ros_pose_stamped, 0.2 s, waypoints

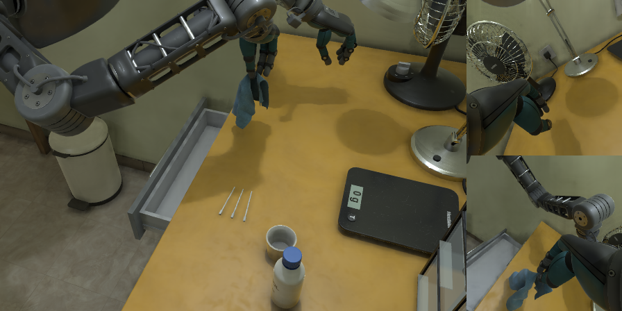R 553 -17 1079, 0 0 -100, -16 99 0, 0, tips 14 37 124, 22 49 125, 4 49 125, -12 47 122. L 671 185 1027, 9 13 -99, -86 -50 -14, 15, tips 15 -32 124, 21 -62 125, 4 -62 125, -12 -62 122. Base. Camera 865 -679 1561, -34 62 -71, 88 48 0
right_pose: {position: {x: 0.5535, y: -0.0168, z: 1.0785}, orientation: {x: 0.080, y: -0.997, z: 0.001, w: 0.001}}
right_gripper: {position: 0.0000}
right_thumb: {thumb_x: 0.0143, thumb_y: 0.0368, thumb_z: 0.1241}
right_index: {index_x: 0.0219, index_y: 0.0485, index_z: 0.1250}
right_middle: {middle_x: 0.0037, middle_y: 0.0493, middle_z: 0.1250}
right_ring: {ring_x: -0.0125, ring_y: 0.0472, ring_z: 0.1218}
left_pose: {position: {x: 0.6713, y: 0.1851, z: 1.0270}, orientation: {x: -0.865, y: 0.496, z: -0.006, w: 0.078}}
left_gripper: {position: 0.0149}
left_thumb: {thumb_x: 0.0148, thumb_y: -0.0319, thumb_z: 0.1241}
left_index: {index_x: 0.0210, index_y: -0.0617, index_z: 0.1255}
left_middle: {middle_x: 0.0039, middle_y: -0.0619, middle_z: 0.1254}
left_ring: {ring_x: -0.0122, ring_y: -0.0619, ring_z: 0.1218}
base: {forward: 0.0000, left: 0.0000, turn_left: 0.000}

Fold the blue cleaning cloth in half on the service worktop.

right_pose: {position: {x: 0.5575, y: -0.0199, z: 1.0715}, orientation: {x: 0.080, y: -0.997, z: 0.001, w: 0.001}}
right_thumb: {thumb_x: 0.0165, thumb_y: 0.0481, thumb_z: 0.1204}
right_index: {index_x: 0.0205, index_y: 0.0413, index_z: 0.1221}
right_middle: {middle_x: 0.0040, middle_y: 0.0468, middle_z: 0.1237}
right_ring: {ring_x: -0.0125, ring_y: 0.0474, ring_z: 0.1217}
left_pose: {position: {x: 0.6714, y: 0.1853, z: 1.0271}, orientation: {x: -0.865, y: 0.496, z: -0.006, w: 0.078}}
left_gripper: {position: 0.0152}
left_thumb: {thumb_x: 0.0150, thumb_y: -0.0315, thumb_z: 0.1238}
left_index: {index_x: 0.0210, index_y: -0.0616, index_z: 0.1253}
left_middle: {middle_x: 0.0038, middle_y: -0.0620, middle_z: 0.1257}
left_ring: {ring_x: -0.0123, ring_y: -0.0619, ring_z: 0.1218}
